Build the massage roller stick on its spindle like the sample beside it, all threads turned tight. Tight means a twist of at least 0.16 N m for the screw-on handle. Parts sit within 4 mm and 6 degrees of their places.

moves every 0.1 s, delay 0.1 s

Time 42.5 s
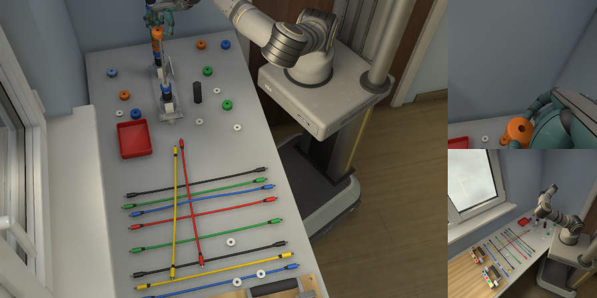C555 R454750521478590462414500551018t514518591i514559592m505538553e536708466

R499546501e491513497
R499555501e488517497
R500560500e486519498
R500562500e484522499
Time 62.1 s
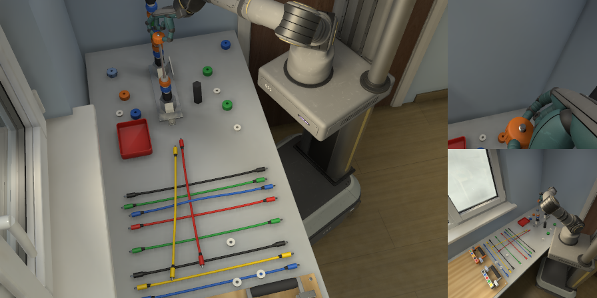C555 R454755521474589463418500558017t514518591i514558592m505538552e543697471

R500551501e480514499
R500558500e476520497
R500561500e473527495
R500556500e474531494
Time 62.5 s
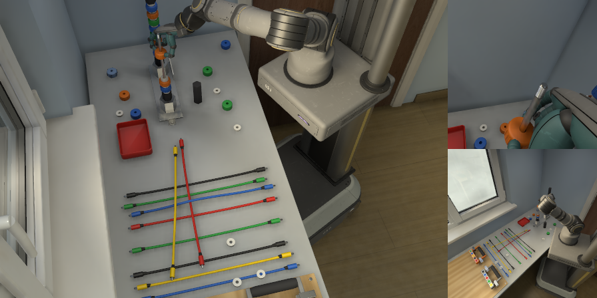C555 R454770521474590464418500558017t514518591i514558592m505538552e536702471

R500546501
R500532500t500502499i500496499
R500519500t501500500i500499500
R499509500t500499500i500501500
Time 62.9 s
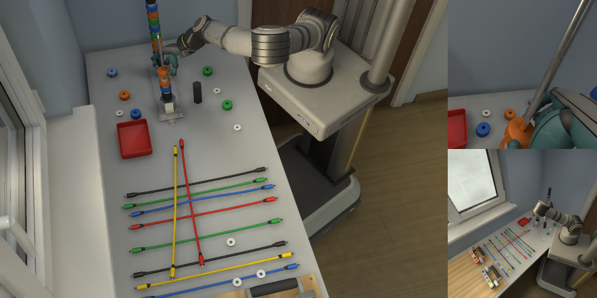C555 R454791521475590465418500558017t514518591i514558592m505538552e528712469

R499503500t500498500i500502500
Rt499497500i500502500
Rt499497500i500503500
Rt498492500i499508499m500499504
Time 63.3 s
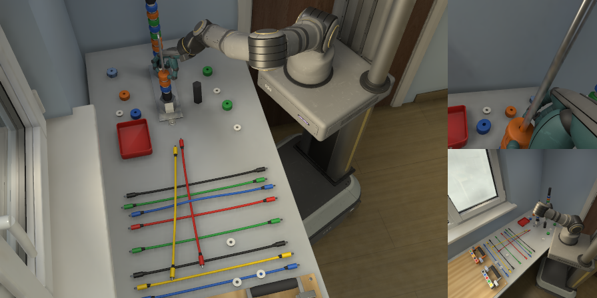C555 R454794521474590464419500558021t514516591i514561593m505538552e527714469

Rt498495500m500500505
Rm500500506
Rt501500499m500500505
R503499504t501500500m500500504
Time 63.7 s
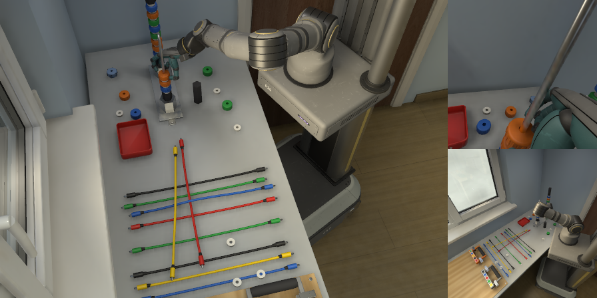C555 R454793521474590464419500558030t512510591i513568592m505537557e527714469

R508498511m500500503
R515500519500496500500t500504500i500495500m500500502
R522506525500490500500t501505500i501495500
R527514529500482500500t500503500i500499500
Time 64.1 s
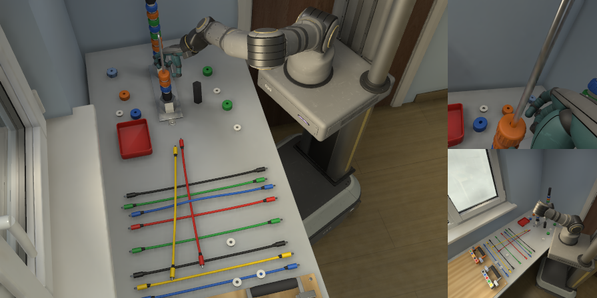C555 R457793525475590464418500557029t513511591i513568592m505537562e526714470

R530521531500477500500t500504499i500498499m500500499
R533526533500474499500t500500499i500499500m500500501
R536528533499473499500i500498500m500500501
R538530531499472500500t500501499i500496499m500500499e465540552
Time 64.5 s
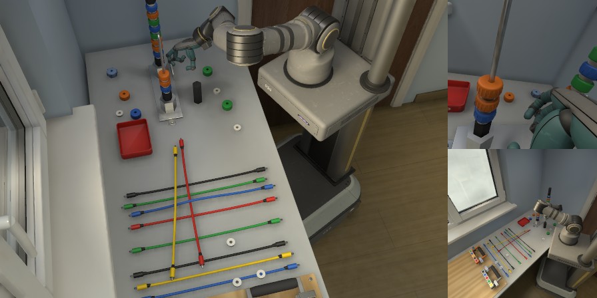C555 R468800536485590459406500533023t513515590i513564591m505537562e512722481

R539533525499472500500t500500501i500499500m500499500e474545548
R539537517500472500500t500500501i500498500m500499500e482538546
R538539511500473500500t500500501i500501501m500500501e488524547
R533538506500476500500i500501500e492512545
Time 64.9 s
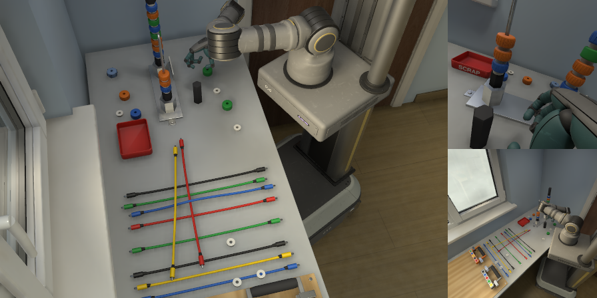C555 R483813545501590456400500497021t513515591i514562591m505536562e501737500

R527535502500480500500e496508536
R518525500500487500500e499509523
R509513499500493500500e499505509
R502504499
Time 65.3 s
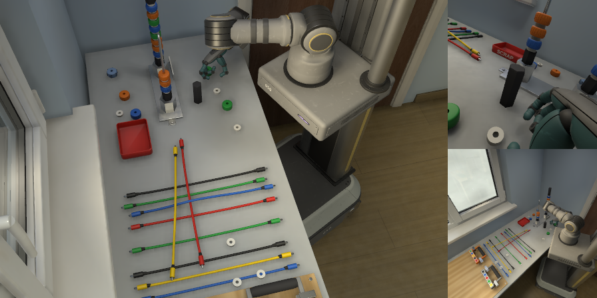C555 R495826547512590458404499471022t513516591i514563591m505537563e499741514

hold
R499499500
hold
R500504495
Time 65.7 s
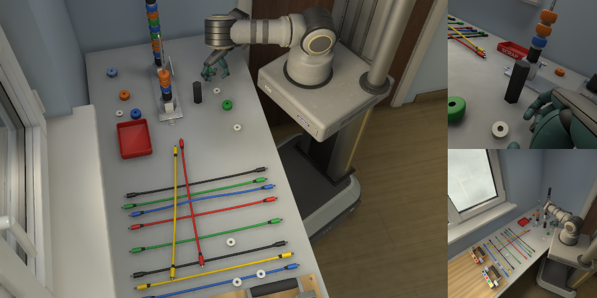C555 R495827547513590458405499469022t513516591i514563591m505537563e499742515

R500512485
R500518480
R500519482501500499500
R500515489t501506499i501495500
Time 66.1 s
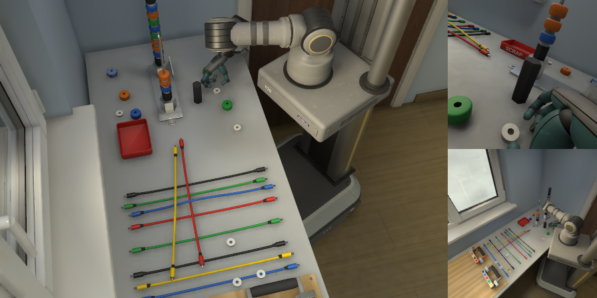C555 R495832542513590458405499469022t513516591i514563591m505537563e499743513

R500510495
R500506498
Rt500502500i500495500
hold
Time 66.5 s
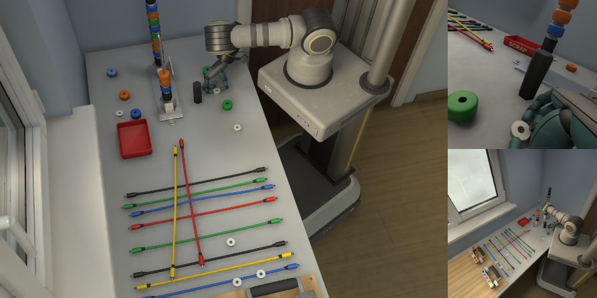C555 R495835540514590459405500469014t514521590i515558591m505537563e499744511

Rt500501500i500495500
Rt500502500i500495500
Rt500501500i500499500
R498495502i500499499m500500499
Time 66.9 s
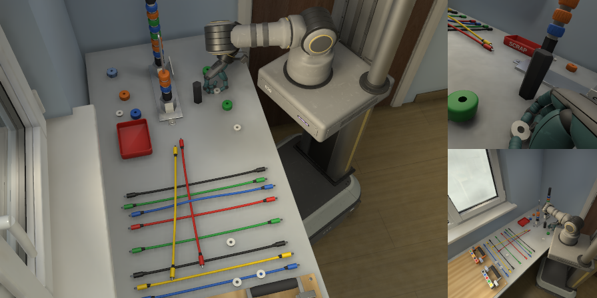C555 R495835540514590459405500469011t514522590i515554592m505537563e499744511

R496486507t500503499i501497498m500500497
R491472510500501500500
R485457511500504500500t500504499i500496499m500500497e501474493
R481446508500507500500t500501499i500497499m500500497e503467486
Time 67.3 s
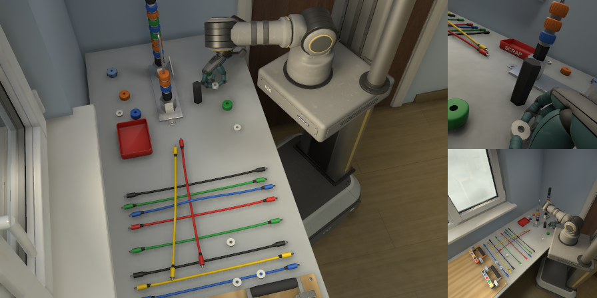C555 R493829543513590459405500470010t514523590i515554591m505537560e499741512

R480440501500509500500e507461479
R481438495500511500500t500502499m500500498e512456475
R482438490499512500500i501496498m500500498e517455471
R482437488499512500500t500503499i501495498m500500498e522456469
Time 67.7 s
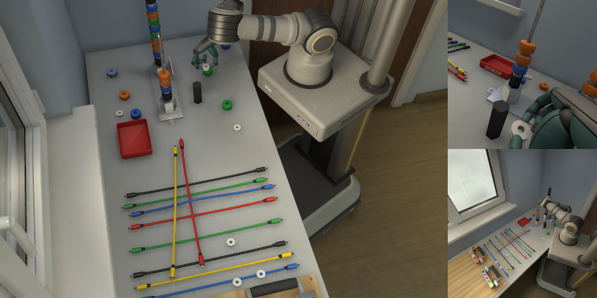C555 R486806543508590458402501482010t514523590i515554591m505537557e502727504

R482438487499512500500m500500498e526460467
R481439486500513500500t500504498i501494498m500500498e531464466
R481440485500514500500e534469465
R480440484500514501500m500501498e536476465
